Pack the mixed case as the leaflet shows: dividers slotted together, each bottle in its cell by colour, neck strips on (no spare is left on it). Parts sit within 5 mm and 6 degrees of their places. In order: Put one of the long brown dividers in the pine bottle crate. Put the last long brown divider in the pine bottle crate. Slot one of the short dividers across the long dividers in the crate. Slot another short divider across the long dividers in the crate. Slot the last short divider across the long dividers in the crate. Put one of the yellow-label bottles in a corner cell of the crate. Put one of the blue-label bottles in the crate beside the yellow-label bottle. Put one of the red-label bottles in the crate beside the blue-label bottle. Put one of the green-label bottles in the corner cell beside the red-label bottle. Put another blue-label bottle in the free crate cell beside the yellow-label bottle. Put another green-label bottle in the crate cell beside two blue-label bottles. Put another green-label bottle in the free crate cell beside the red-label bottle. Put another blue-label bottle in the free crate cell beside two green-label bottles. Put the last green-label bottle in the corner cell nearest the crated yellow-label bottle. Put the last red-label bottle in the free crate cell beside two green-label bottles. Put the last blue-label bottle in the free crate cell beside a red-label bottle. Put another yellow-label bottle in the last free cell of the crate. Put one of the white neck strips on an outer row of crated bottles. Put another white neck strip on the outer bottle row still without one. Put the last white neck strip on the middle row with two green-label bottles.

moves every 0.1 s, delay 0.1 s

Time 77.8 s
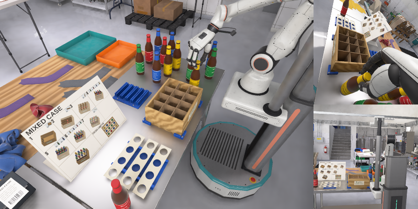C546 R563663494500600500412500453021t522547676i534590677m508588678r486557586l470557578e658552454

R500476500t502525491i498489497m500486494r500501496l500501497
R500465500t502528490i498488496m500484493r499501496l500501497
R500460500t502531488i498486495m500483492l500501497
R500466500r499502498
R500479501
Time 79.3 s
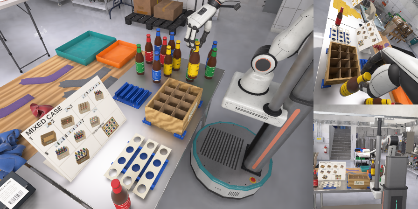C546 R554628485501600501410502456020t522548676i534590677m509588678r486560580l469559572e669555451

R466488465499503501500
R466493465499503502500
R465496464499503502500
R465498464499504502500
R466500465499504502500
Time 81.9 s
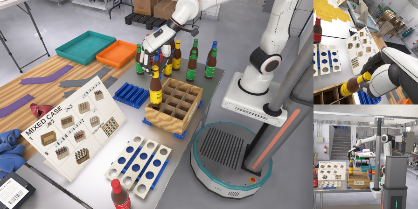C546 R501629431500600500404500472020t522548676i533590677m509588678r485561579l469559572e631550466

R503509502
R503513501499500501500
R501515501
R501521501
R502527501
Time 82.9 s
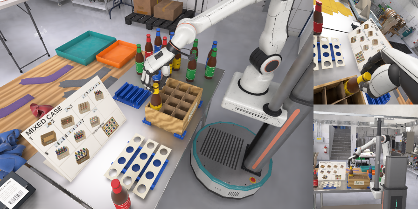C546 R502655432499600499404499472020t521548676i533590677m509588678r485561579l469559572e626551465

R501512500
R501504500
hold
hold
hold
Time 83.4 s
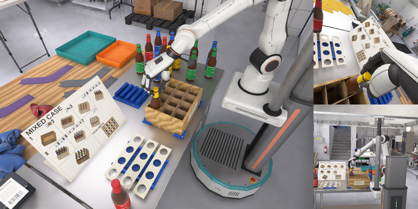C546 R501661431498600499404498472020t521548676i533590677m509588678r485561579l469559572e623552464

R502500501t500515495i499493498m500491496
Rt500499500i500499500m500499500
Ri500501500m500501500
Rt500499500i500502500m500502500
Rt500499500i500503500m500502500
Rt500498500i500503500m500502500
Rt500493500i500505500m500505500r500498505l501498504
Rt500494500l500498504
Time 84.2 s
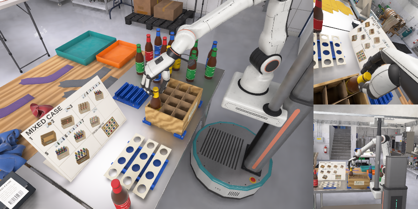C546 R502661432498600499404498472027t521545676i534593678m509592678r485561579l469559572e623552464

Ri500502500m500504499r501496506l501497508
Ri500499500m500500499r500499507l500499505
R500491500t500496500i500501500m500502500r500499506l501500505
R500478500r500500506l501500502
R501469502r500500503l501500502
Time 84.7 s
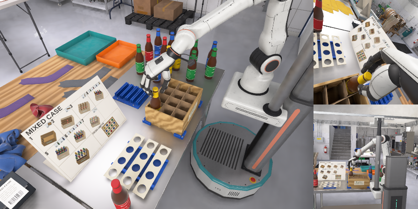C546 R502661432498600499404498472036t521539676i534596678m509596677r486557588l469556580e624552464

R501467505r500500503l500500502
R501474516l500500502
R501484532
R502494545500500499500l501499501
R502498552
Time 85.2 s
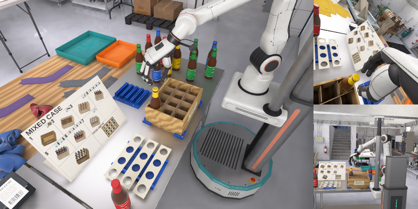C546 R502646439498600499404498472041t521535676i534598678m509598678r486557594l469556584e630550466

R502500553
R501501553
R501501554
R502501554501501499500
R503501554
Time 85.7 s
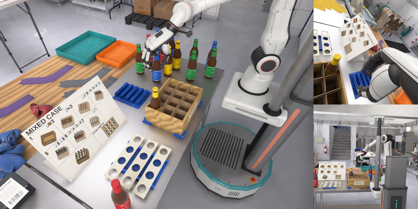C546 R502647467499600499404498472041t521535676i534598678m509598678r486557594l470555584e630550470

R502501554502500499500
R502501553
R502501553
R502500553
R502500552
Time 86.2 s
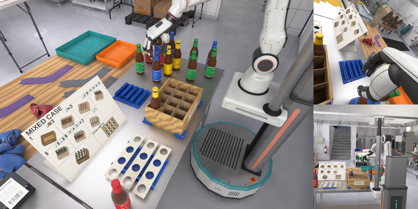C546 R503647497500600500404500472041t521535676i534598678m509598678r486557594l470555584e624552475

R502501546
R501501538
R501500524
R502499509
hold
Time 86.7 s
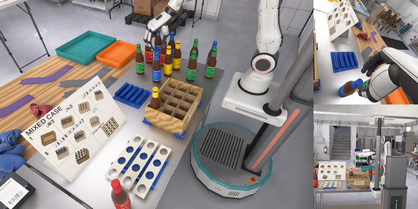C546 R503648518500600500404500472041t521535676i534598678m509598678r486557594l470555584e617554483

R501499499
hold
hold
hold
R502498499
hold
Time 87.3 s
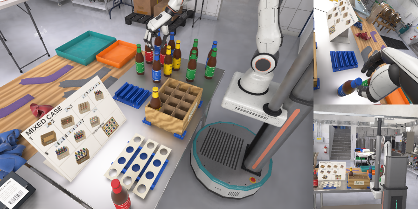C546 R503648520500600500404500473041t521535676i534598678m509598678r486557594l470555584e618554483

R501499499
hold
hold
R501508500
R501519499500500499500t500502500i500498500m500497500
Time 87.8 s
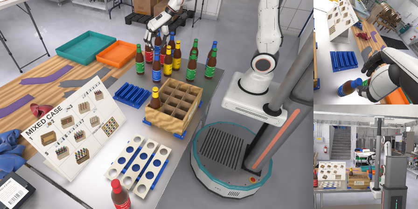C546 R503648519500600500404500473041t521535676i534598678m509598678r486557594l470555584e618554483

R502525499t500504500i500496500m500496500
R501525500
R502522500t500505499m500497499r500500499l500500499
R502518500t500500501m500499500r500501500l500500501
R502510500t500503499i500498499m500498499r500500499l500500499
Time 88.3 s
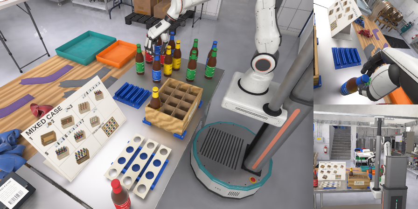C546 R503660519501600500404501472033t521539676i534594678m509594678r486557594l470555584e614556485

Rt501509498i499495499m500495499r500500496l501501497
R501498500t500499500i500500501m500501500r500500501l501500500
Rt500498501i500501501r500500501
Rt500501500i500501500m500499500
Rt501516496i499493498m500490497r500501497l500501498
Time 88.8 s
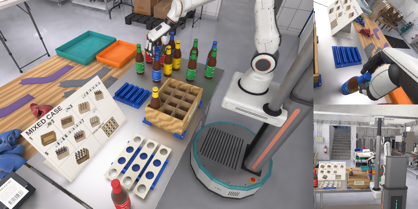C546 R503663519501600500404501473031t522541676i534593678m509593678r486557593l470555584e613556485

Rt503528491i498487496m500485495r500500496l501500496
Rt502525492m500486495r500500496l501501496
Rt502523493i499488497r500500496l501501496
Rt502523492r500500496l501501497
Rm499486495r500501496l500501497
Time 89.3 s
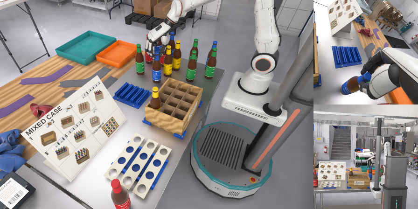C546 R503663519501600500404501473022t522547675i533590677m509590677r486557589l470557580e613556485

Rt502524491i498488496r500501496l500501497
R501495500t502526491i497487496m499484494r499501496l500501497
R501489500r499501496l500501497
R501475500t502528490i497486496r499501497l500501497
R501463500r500502497
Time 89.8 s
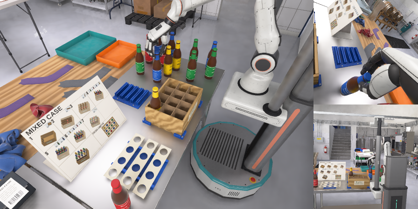C546 R503662519501600500404501473021t522547675i533589677m509589678r486558583l469558575e614556485

R501460499
R501465500
R501480500i498486495m500484493r499502499
R501492500
hold
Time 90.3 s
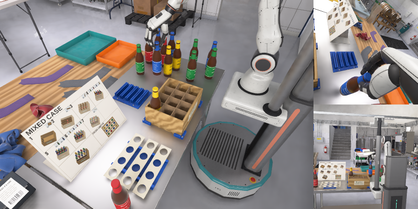C546 R503646519501600501404501473021t522547675i533589678m509590678r486560580l469559573e618554482

hold
R502484497
R502471491
R503464478
R504466465
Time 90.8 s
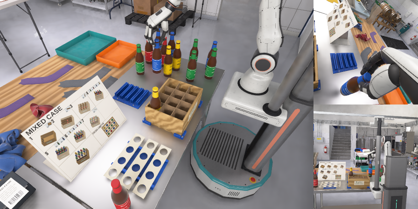C546 R503640517501600500404501473021t522547675i534589677m509589678r485561580l469559572e620553481

R505472456
R506480451
R506487449
R506491448499499501500
R506494448
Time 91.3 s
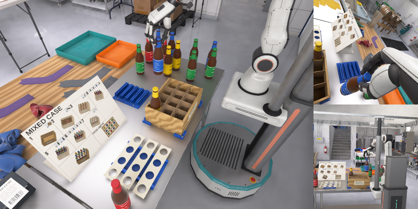C546 R505628497501600501404501473021t522547675i534589677m509589678r485561580l469559572e631550472

R506495447
R506495448
R506495448
R506496448
R507498451
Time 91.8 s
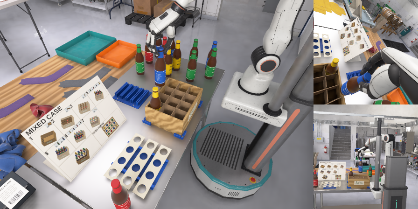C546 R508626464500600501404500472021t522547675i534589677m509589678r485561580l469559572e640550468

R505503461
R504506473498500501500
R503505488
hold
hold
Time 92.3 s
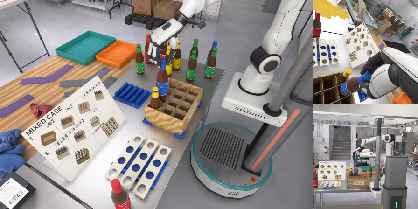C546 R510629446500600500404500472021t522547675i534589677m509589678r485561580l469559572e642550468

hold
R501498501
hold
hold
R501498502
